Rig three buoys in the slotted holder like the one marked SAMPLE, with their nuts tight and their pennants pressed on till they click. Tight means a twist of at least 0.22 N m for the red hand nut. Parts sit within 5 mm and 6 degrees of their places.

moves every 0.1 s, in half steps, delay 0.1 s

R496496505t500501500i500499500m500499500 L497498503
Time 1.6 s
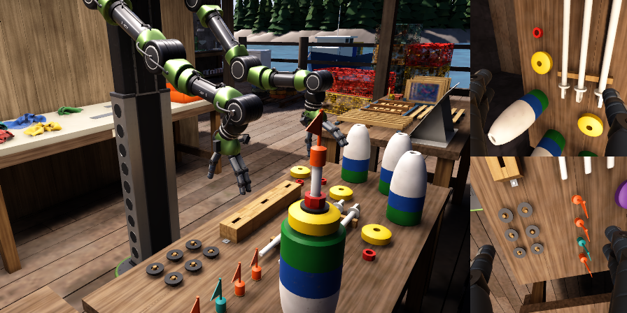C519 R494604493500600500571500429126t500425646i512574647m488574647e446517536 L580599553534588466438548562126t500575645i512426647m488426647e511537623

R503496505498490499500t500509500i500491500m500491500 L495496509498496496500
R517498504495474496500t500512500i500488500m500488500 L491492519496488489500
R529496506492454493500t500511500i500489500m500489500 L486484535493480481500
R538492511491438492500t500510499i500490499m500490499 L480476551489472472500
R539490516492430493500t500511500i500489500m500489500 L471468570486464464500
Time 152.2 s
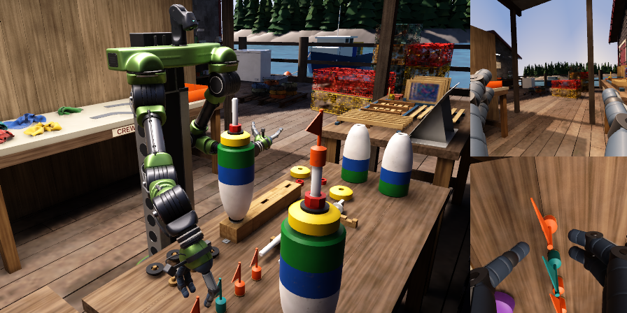C519 R477653428500600501424500564046t500468646i512531646m488532647e439616520 L541621705522462590597512481126t500575645i512426647m488426647e444636713

R500498503
hold
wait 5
R499524502
R499550502500498500500t500504500i500496500m500495500
R497574503t500505500i500495500
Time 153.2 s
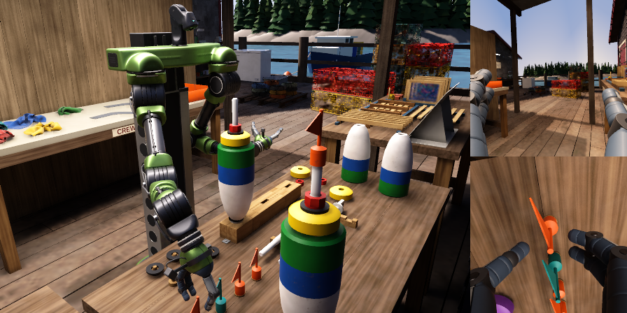C519 R477656428500600500423500564046t500468646i512531646m488531647e439617521 L541621705522462590597512481126t500575645i512426647m488426647e444636713

R497578503t500505500m500495500
R497570503t500505500i500495500m500495500
R499552502t500505500i500496500m500495500
R499530502t500505500i500496500m500495500
Rt500505500i500496500m500495500
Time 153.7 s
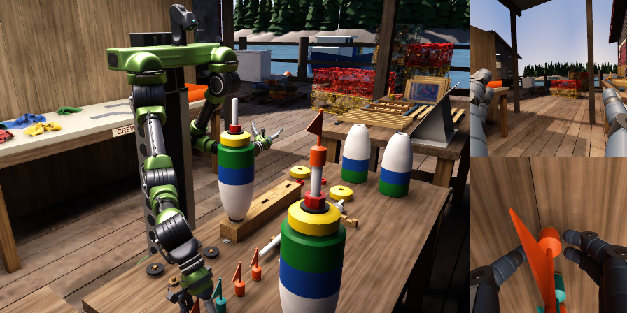C519 R476671428500600501423500564031t500476646i512524646m488524647e438618522 L541621705522462590597512481126t500575645i512426647m488426647e444636713

Rt500505500i500496500m500495500
Rt500505500i500496500m500495500
Rt500501500i500496500m500494500
Ri500496501m500499500
Ri500496500
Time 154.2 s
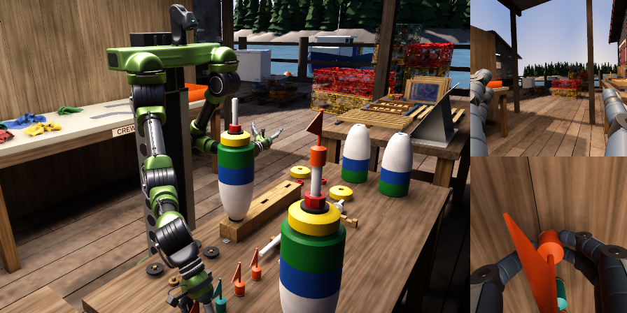C519 R476672428500600501423500564022t500480646i512519646m488519647e438618522 L541621705522462590597512481126t500575645i512426647m488426647e444636713

R500498503500498500500i500495500
Rt500508497i500496498m500493497
R500492500500500500500t500520492i500487495m500484494
R499466502t500524489i500483493m500481493
R499434502i500483493
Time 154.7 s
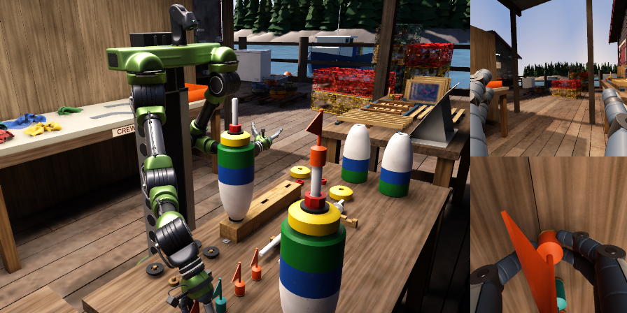C519 R476672428500600501423499563019t500481645i512517647m488518646e438618522 L541621705522462590597512481126t500575645i512426647m488426647e444636713

R492408501500502500500t500522490i500482493m500481493
R481394497500504500500i500481492m500480492
R470376495500506503500t500522490m500479492
R461362496500508503500t500523490i500480492
R456352499500510503500t500524489i500479491m500478491
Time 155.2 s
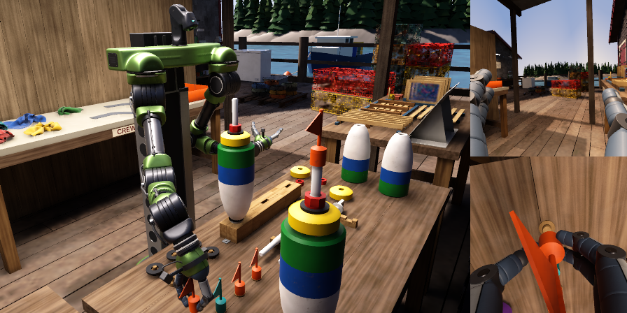C519 R473650427499600500424499565018t500482644i512517646m488518647e438615519 L541621705522462590597512481126t500575645i512426647m488426647e444636713

R453348499499510502500t500527486i500477489m500475489
R453346502499510502500t500528485i500476488m500474488
R452346503499510502500i500476489
R454346505499512502500t500528486
R452348506497512503500
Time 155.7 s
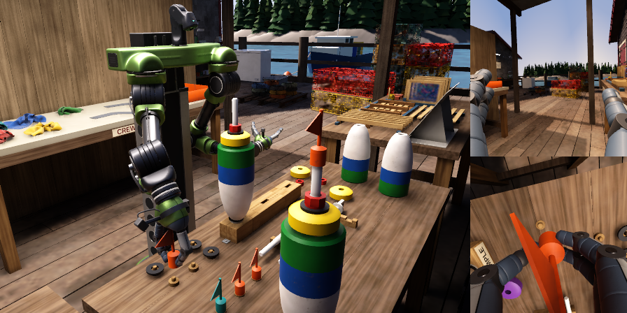C519 R462616427498600499430499571018t500483644i512517646m488518647e435603511 L541621705522462590597512481126t500575645i512426647m488426647e444636713

R449350504499512502500
R443350501497512500500
R436354495498512499500
R428358491501512498500
R427368493504510498500
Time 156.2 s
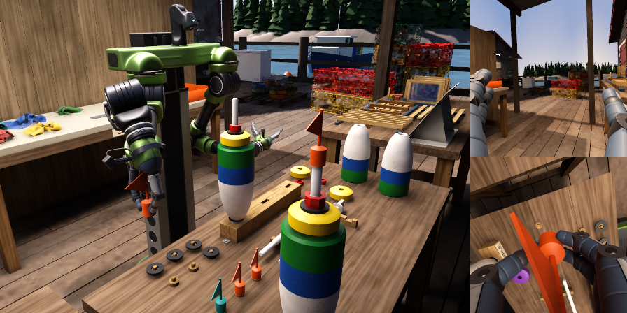C519 R450582426498600498437501578018t500483644i512517646m488518647e430583502 L541621705522462590597512481126t500575645i512426647m488426647e444636713

R430380498505510497500
R441400504504508498500
R454422508504506501500
R472452508
hold
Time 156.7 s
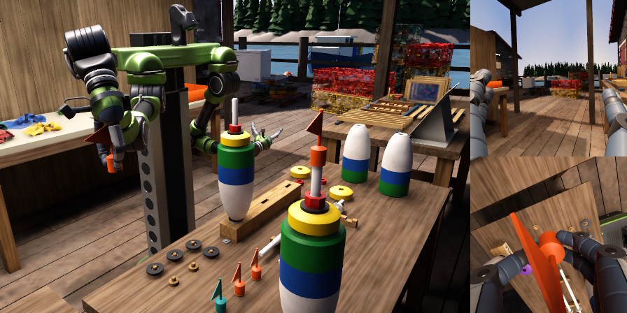C519 R436559426499600502442498582018t500483644i512517646m488518647e423565499 L541621705522462590597512481126t500575645i512426647m488426647e444636713

hold
hold
R500496503 L499498502
R499488504e498490499 L499490502e502490501
R499472504e498476499 L500476503e502476501
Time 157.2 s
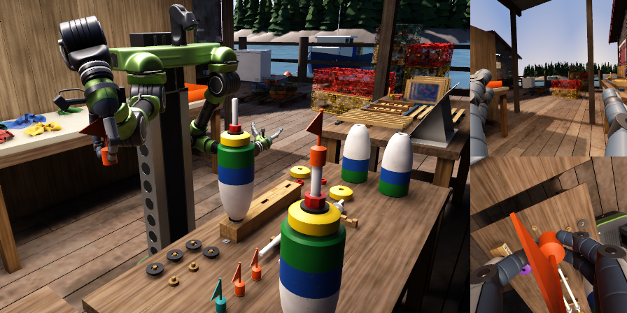C519 R435558426499600502443497582018t500483644i512517646m488518647e423564499 L541621705523462590597512481126t500575645i512426647m488426647e444635713

R499454504e498458499 L500458503e500460500
R500440503e498444499 L500444503e500452500
R500438503e500440500 L500440503e500448500
R500440503e500442500 L500442503e500448500
R500444503e500446500 L500446503e500448500
